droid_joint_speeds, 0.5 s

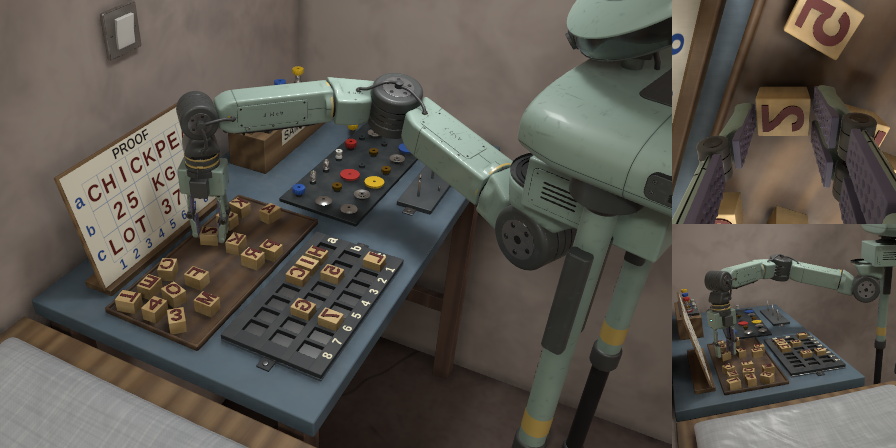R joints 13 104 -94 74 -76 90 111, 786 246 40, 0 0 -100, -78 -62 0, 40. Torso joints 574. Base. Camera -145 913 852, 54 -61 -58, -74 -68 2

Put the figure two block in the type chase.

[0.00, -0.01, 0.00, 0.00, 0.01, 0.00, -0.01, 0.76, 0.000, 0.000, 0.000, 0.000]
